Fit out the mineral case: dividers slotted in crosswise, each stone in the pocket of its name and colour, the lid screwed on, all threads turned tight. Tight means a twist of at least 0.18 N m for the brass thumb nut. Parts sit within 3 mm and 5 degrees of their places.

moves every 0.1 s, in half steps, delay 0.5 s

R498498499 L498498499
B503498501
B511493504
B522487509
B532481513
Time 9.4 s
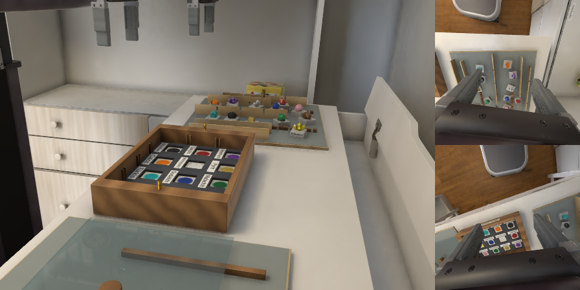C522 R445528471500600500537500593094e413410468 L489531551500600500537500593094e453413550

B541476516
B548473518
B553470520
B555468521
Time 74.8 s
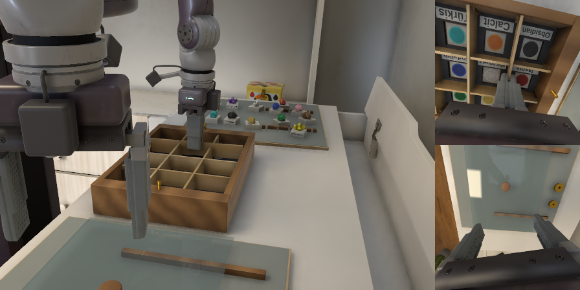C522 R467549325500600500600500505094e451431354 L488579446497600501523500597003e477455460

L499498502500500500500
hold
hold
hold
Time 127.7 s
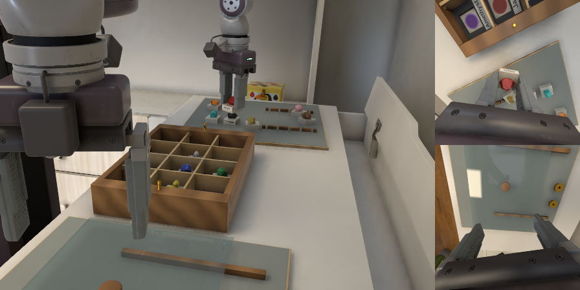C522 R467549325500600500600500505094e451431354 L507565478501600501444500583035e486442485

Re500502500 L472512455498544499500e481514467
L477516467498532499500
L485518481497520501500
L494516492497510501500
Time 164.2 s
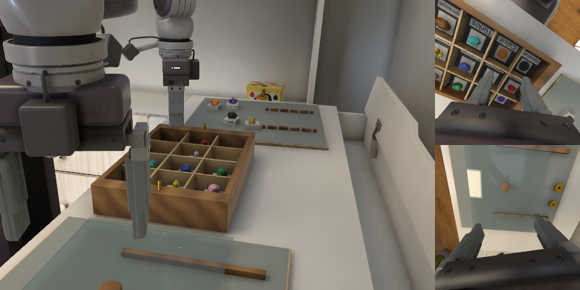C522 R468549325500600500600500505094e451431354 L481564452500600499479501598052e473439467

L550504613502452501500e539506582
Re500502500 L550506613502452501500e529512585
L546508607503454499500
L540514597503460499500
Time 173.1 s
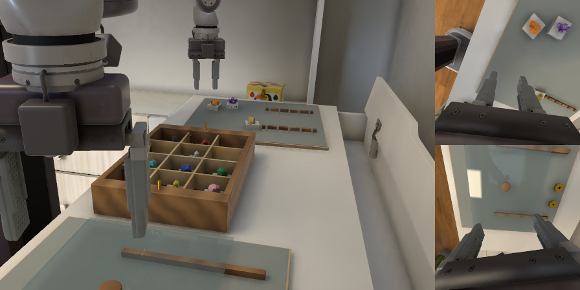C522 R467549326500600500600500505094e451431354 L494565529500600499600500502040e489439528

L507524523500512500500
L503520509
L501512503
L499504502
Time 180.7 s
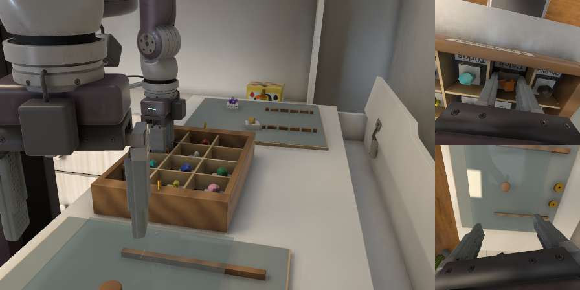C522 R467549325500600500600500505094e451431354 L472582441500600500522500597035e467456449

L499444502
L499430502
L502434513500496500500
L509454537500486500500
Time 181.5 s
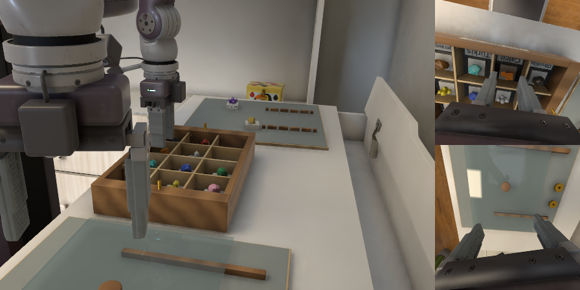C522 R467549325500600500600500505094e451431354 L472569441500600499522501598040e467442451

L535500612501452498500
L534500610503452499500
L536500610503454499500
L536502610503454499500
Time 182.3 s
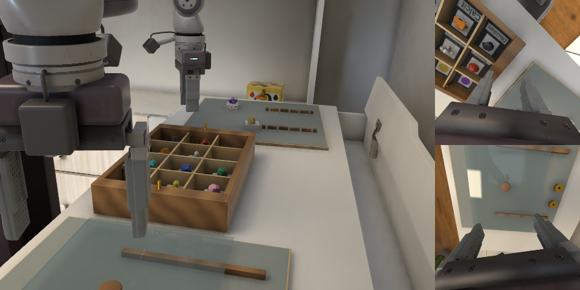C522 R467549325500600500600500505094e451431354 L486564479500600499466501594052e478438487

L536502610502452501500
L536504610504452501500
L537504608504454499500
L534506597503458499500
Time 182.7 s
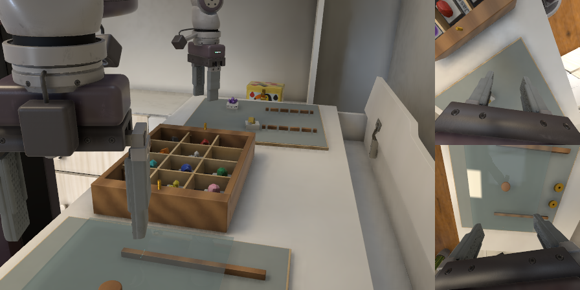C522 R468549325500600500600500505094e451431354 L495564503500600498435501576052e485438506

L529508587503464499500
L520508567502472501500
L514508547502480501500
L512508535503484499500
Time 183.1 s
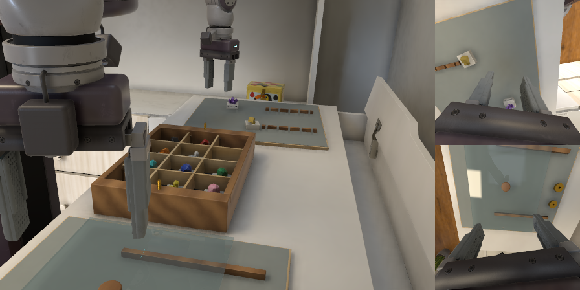C522 R467549325500600500600500505094e451431354 L503565526500600499412500548052e495438526

L511506531501486498500
L509510532500486500500
L509520532502486501500
L508528528501488503500
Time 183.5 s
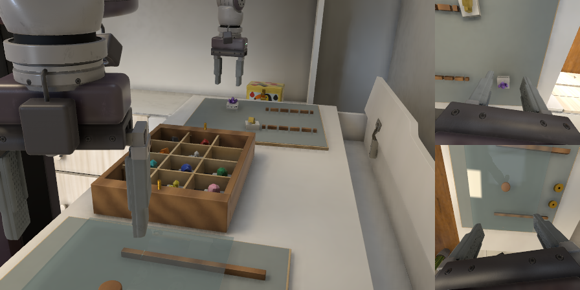C522 R467549326500600500600500505094e451431354 L510566543500600499403500525052e501440540

L505526516501494503500
L500518506502498501500
L498510499
hold
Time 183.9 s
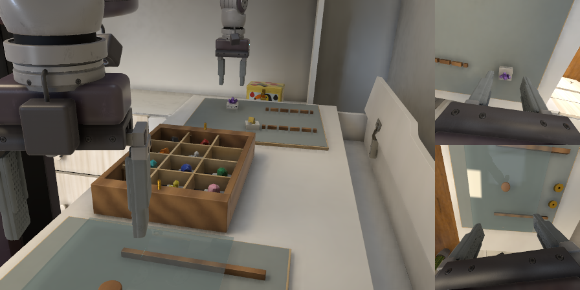C522 R467549326500600500600500505094e451431354 L512569550501600499401501514052e501443545

L498500499
hold
hold
hold
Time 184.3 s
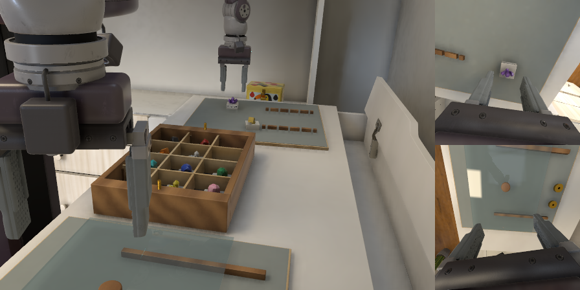C522 R468549326500600500600500505094e451431354 L513574553500600499400500510052e502448547

hold
hold
L498498499
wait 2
L498510499
L498522499
L497536501
L497544501
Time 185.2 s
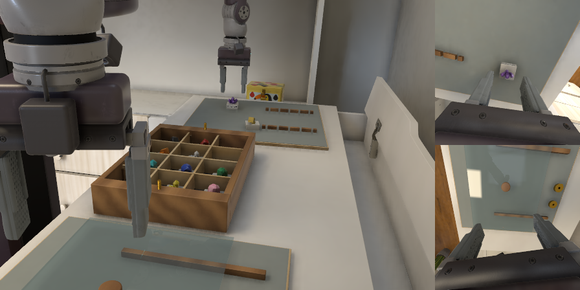C522 R468549326500600500600500505094e451431354 L513574553500600500401500510052e502448547

L500536500
L500520500501500498460
L498508499501500498460
L497500501500500500460
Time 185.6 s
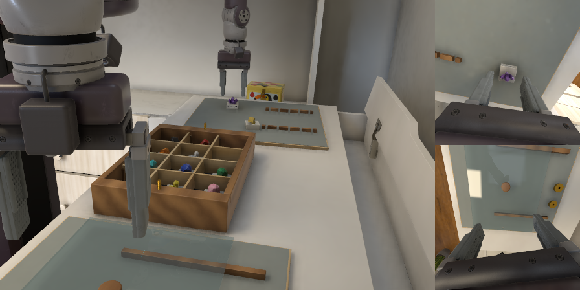C522 R468549326500600500600500505094e451431354 L513579553500600500401500510052e503453547

L497500501500500500490
L498498499500500500490
L498484499500500500490
L499468502
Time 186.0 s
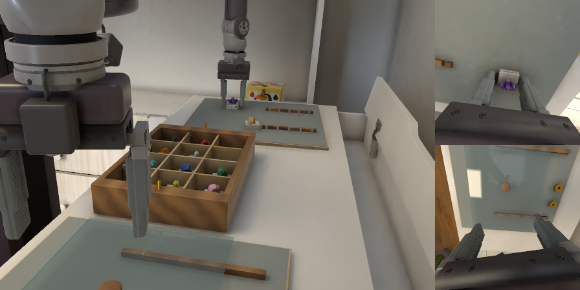C522 R468549326500600500600500505094e451431354 L513585553500600500401500510035e504458547

L498450499
L497436497
L495436482500508500500
L496444461500520500500
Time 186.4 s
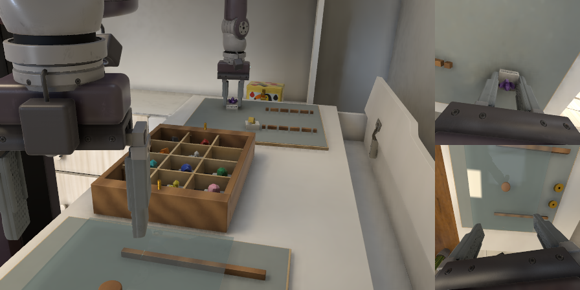C522 R468549326500600500600500505094e451431354 L513584553500600500401500510035e504457547

L497462432499532502500
L494480406499544502500
L494492393500550500500
L494496389500552500500
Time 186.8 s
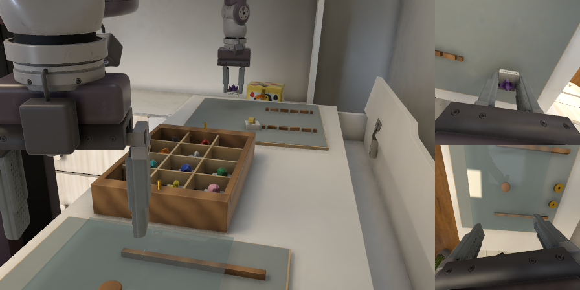C522 R467549326500600500600500505094e451431354 L513571552501600500401501512035e502445545

L494498389498554499500
L492500386497554501500
L494500387498554499500
L494500389498554499500
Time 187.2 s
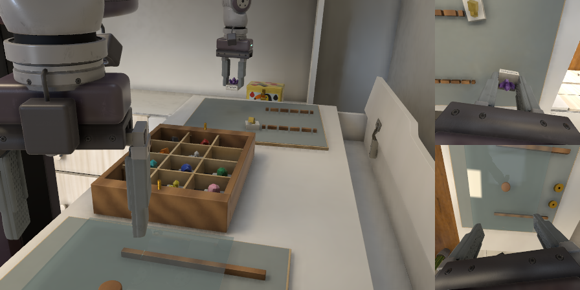C522 R468549326500600500600500505094e451431354 L512566533500600501409500542035e507439531

L494500389498554499500
L494500387497556501500
L494500387497554501500
L494500389498554499500
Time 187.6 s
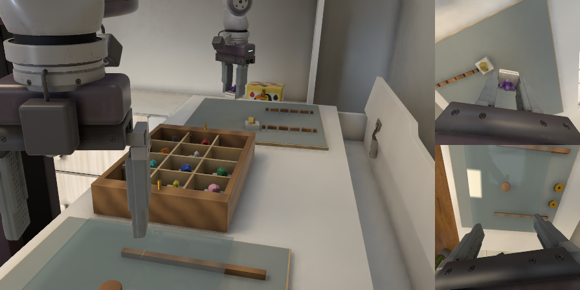C522 R468549326500600500600500505094e451431354 L511566508500600501433500574035e511439507

L494500393498552499500
L495500398498550499500
L495502410500544500500
L495506425500538500500
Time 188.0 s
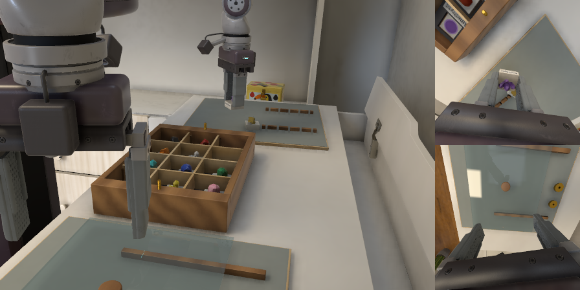C522 R467549325500600500600500505094e451431354 L510566483500600501468499595035e508439483

L496514442500530500500
L497520457498522499500
L500520475498512499500
L499516491
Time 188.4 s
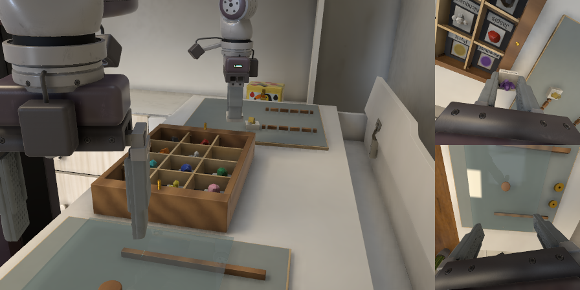C522 R467549325500600500600500505094e451431354 L509566460500600500505500600035e501440465

L498510499
L497504501
hold
hold
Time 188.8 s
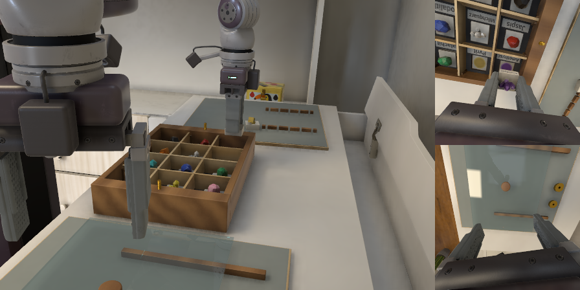C522 R467549325500600500600500505094e451431354 L509570450500600500522500598035e498444458

hold
hold
hold
L501500504500502500500
hold
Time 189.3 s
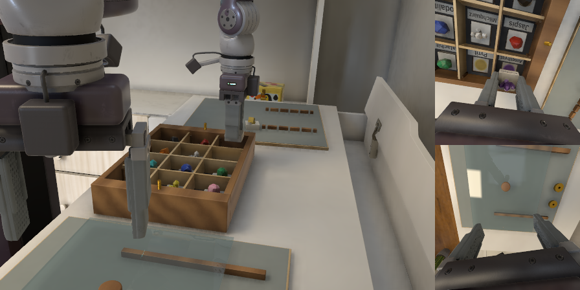C522 R467549325500600500600500505094e451431354 L509571449500600500522500598035e498446458

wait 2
L499508504
L500520506
L500528506
L499530504
L499526502
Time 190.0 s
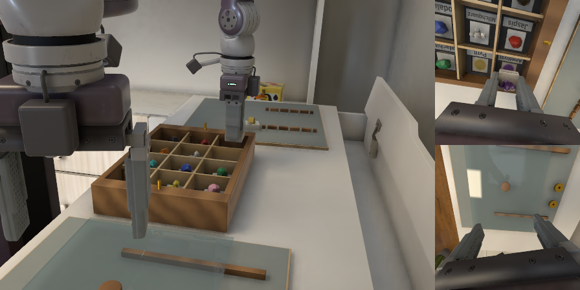C522 R467549325500600500600500505094e451431354 L509572450500600500523500597035e498446458

L497520501
L497516503
L499510504
L499508502
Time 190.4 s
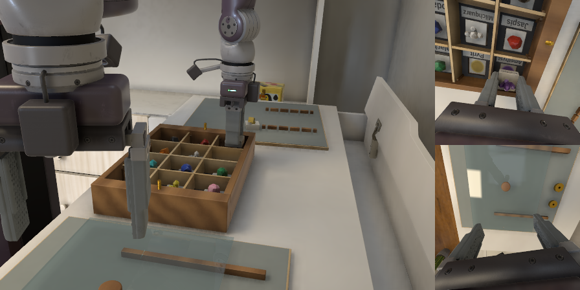C522 R467549325500600500600500505094e451431354 L509577450500600500523500597035e500452457

L499506502
L499502502
L499500502
hold
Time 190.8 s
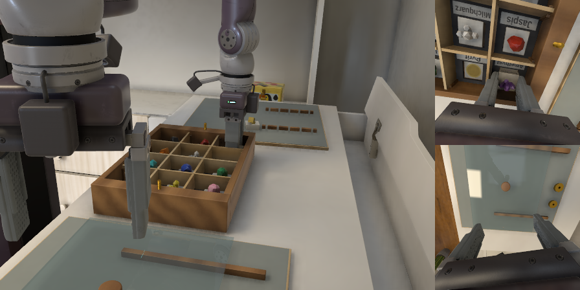C522 R467549325500600500600500505094e451431354 L509581450500600500523500597035e500455457

hold
L499500502498500499510
L499500502498500499505
hold
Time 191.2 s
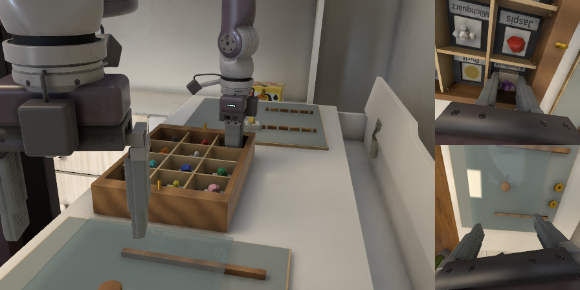C522 R467549325500600500600500505094e451431354 L509582450500600500523500597035e500456457

hold
L499484502
L497458501
L497436501
L499426502
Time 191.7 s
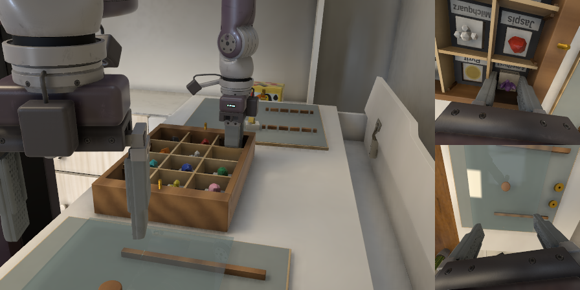C522 R467549325500600500600500505094e451431354 L509583450500600500522500597040e500456457

L503434518499498502500
L511456545500494500500
L518478575500492500500
L524490596502490501500
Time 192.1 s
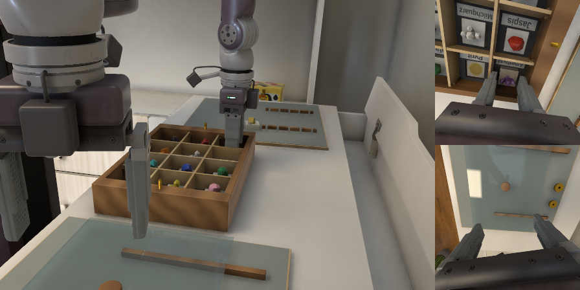C522 R467549325500600500600500505094e451431354 L509575450501600499523500597040e499448458

L526498609501488503512
L525500611500488500500
L526502609500488500500
L526504609500488500500
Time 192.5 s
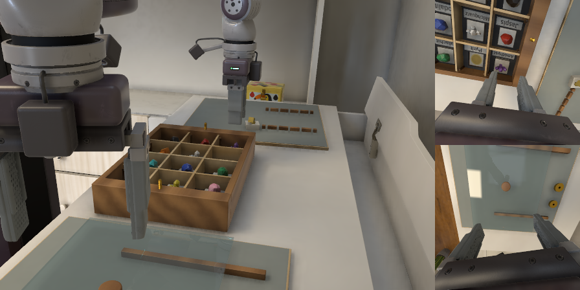C522 R467549325500600500600500505094e451431354 L512564459501600499519501598040e501438466

L526508603500488500500
L526514595500488500500
L524522577500492500500
L517530552500494500500
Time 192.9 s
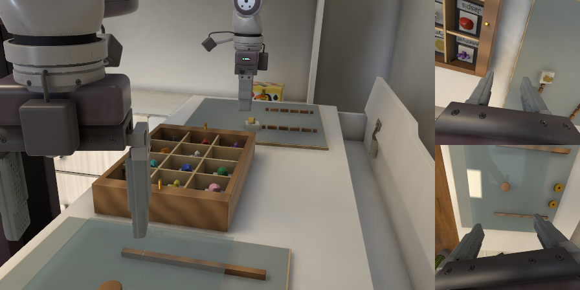C522 R468549325500600500600500505094e451431354 L518564482500600500510500599052e508438485

L510532528
L505524512
L501514504
L499508502
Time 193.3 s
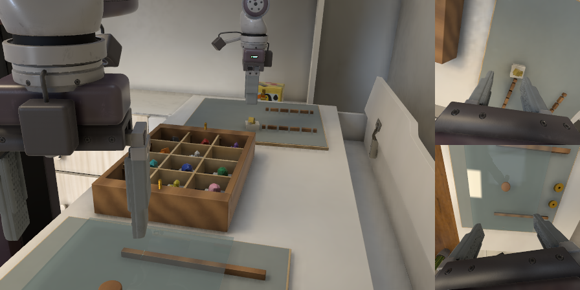C522 R467549326500600500600500505094e451431354 L523568502500600500503500600052e512441503

hold
L500500500
hold
hold
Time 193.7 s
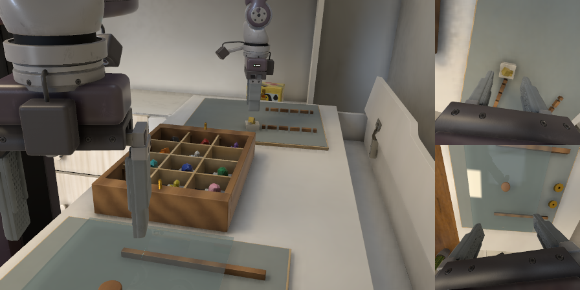C522 R468549325500600500600500505094e451431354 L524573506500600500501500600052e514447506

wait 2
L497510501
L497522501
L499536502
L499544502
L497536501
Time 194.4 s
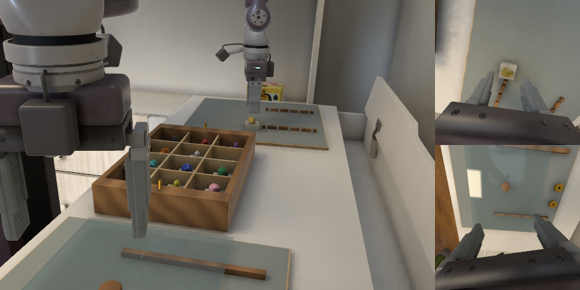C522 R467549325500600500600500505094e451431354 L524574506500600500501500600052e514448506

L499522502
Re501500498 L499510502e488512498
hold
hold
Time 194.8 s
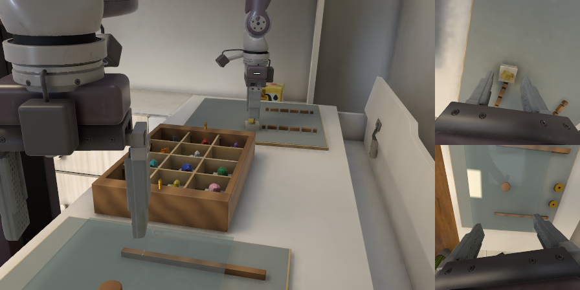C522 R467549325500600500600500505094e451431354 L524580506500600500501500600052e515455506

L497498501500500500460
L497500501500500500460
L497498501500500500460
hold
